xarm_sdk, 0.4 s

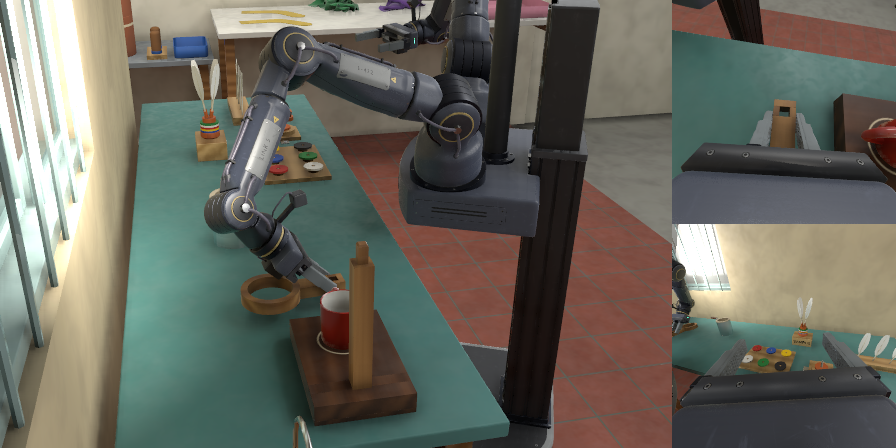R 344 -391 278, 72 69 -7, 69 -72 6, 110. L 231 514 47, -62 -37 -70, -51 86 0, 32. Base. Camera -75 1636 714, 22 -87 -43, -97 -25 0
right.set_servo_cartesian([343.7, -391.4, 278.0, 139.6, -84.7, 84.0])
right.set_gripper_position(850)
left.set_servo_cartesian([231.4, 514.0, 47.3, 179.8, -45.9, -149.0])
left.set_gripper_position(244)
base.move(0.0, 0.0, 0.0)

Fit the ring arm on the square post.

right.set_servo_cartesian([343.4, -391.7, 277.9, 138.9, -84.7, 84.7])
left.set_servo_cartesian([232.0, 514.2, 86.3, 179.8, -46.0, -149.0])
left.set_gripper_position(0)
base.move(-0.1, 0.0, 0.0)
